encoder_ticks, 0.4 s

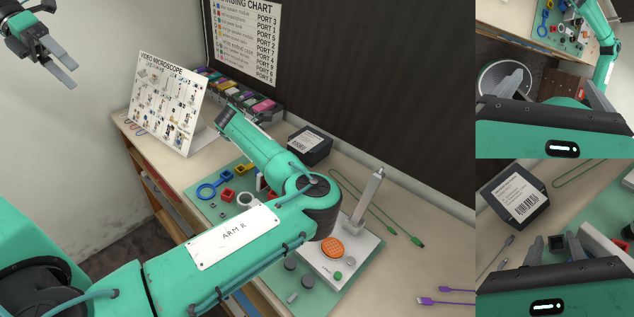R joints 87 29 -94 88 -134 102 112, 725 -241 84, 41 -58 -71, -82 -57 0, 41. L joints 104 57 -57 122 -54 80 -110, 405 146 406, 13 -64 -76, -17 -77 62, 110. Torso joints 585. Camera 132 -470 651, 62 40 -68, 52 -85 -3
3033,2377,978,3045,519,3211,3318,41,3236,2701,1398,3441,1429,2964,799,110,585

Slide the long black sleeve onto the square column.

3015,2375,973,3036,512,3198,3323,41,3236,2701,1398,3441,1429,2964,799,110,585
